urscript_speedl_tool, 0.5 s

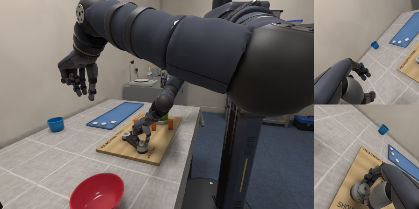R -77 385 607, 0 100 -1, -91 0 42, 22, tips 14 27 124, 24 64 125, 6 64 125, -10 43 56, -22 41 51. L -210 110 439, -11 99 9, 78 14 -62, 35, tips 15 -21 125, 24 -72 126, 6 -72 126, -10 -40 66, -21 -39 60. Base. Camera 1185, -1 32 95, 100 2 0

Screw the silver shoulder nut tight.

speedl(in_tool([-0.001, 0.000, -0.001, 0.01, 0.00, 0.29]), a=5) # right
rq_move(235) # right
set_thumb([0.000, 0.000, 0.000]) # right
set_index([0.000, 0.000, 0.000]) # right
set_middle([0.000, 0.000, 0.000]) # right
set_ring([0.000, 0.000, 0.000]) # right
set_little([0.000, 0.000, 0.000]) # right
speedl(in_tool([0.000, 0.000, 0.000, 0.00, 0.00, 0.00]), a=5) # left
rq_move(161) # left
set_thumb([0.000, 0.000, 0.000]) # left
set_index([0.000, 0.000, 0.000]) # left
set_middle([0.000, 0.000, 0.000]) # left
set_ring([0.000, 0.000, 0.000]) # left
set_little([0.000, 0.000, 0.000]) # left
set_base([0.000, 0.000, 0.000])
